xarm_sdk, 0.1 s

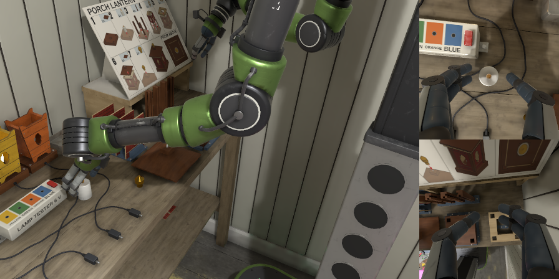R 584 -258 230, 42 6 -91, 14 -99 0, 32, tips 0 -25 145, 12 24 147, -12 24 147. L 528 316 54, 42 6 -91, 15 -99 0, 60, tips 0 39 146, 12 -38 146, -12 -38 146. Base. Camera -115 742 668, 44 -71 -55, -83 -56 6
right.set_servo_cartesian([583.9, -258.4, 229.6, -179.8, -24.9, 8.1])
right.set_gripper_position(213)
right.move_thumb(0.0, -24.9, 145.1)
right.move_index(11.5, 23.8, 146.6)
right.move_middle(-11.5, 23.8, 146.6)
left.set_servo_cartesian([527.7, 316.2, 53.6, -179.8, -24.8, 8.3])
left.set_gripper_position(406)
left.move_thumb(0.0, 39.4, 145.5)
left.move_index(11.5, -37.8, 146.5)
left.move_middle(-11.5, -37.8, 146.5)
base.move(0.0, 0.0, 0.0)

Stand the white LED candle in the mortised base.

right.set_servo_cartesian([583.9, -258.4, 229.6, -179.7, -24.9, 8.1])
right.set_gripper_position(216)
right.move_thumb(0.0, -25.1, 145.2)
right.move_index(11.5, 24.1, 146.6)
right.move_middle(-11.5, 24.1, 146.6)
left.set_servo_cartesian([528.0, 315.9, 42.9, -179.8, -24.9, 8.3])
left.set_gripper_position(407)
left.move_thumb(0.0, 39.3, 145.0)
left.move_index(11.5, -38.9, 146.5)
left.move_middle(-11.5, -38.9, 146.5)
base.move(-0.1, -0.1, 0.0)
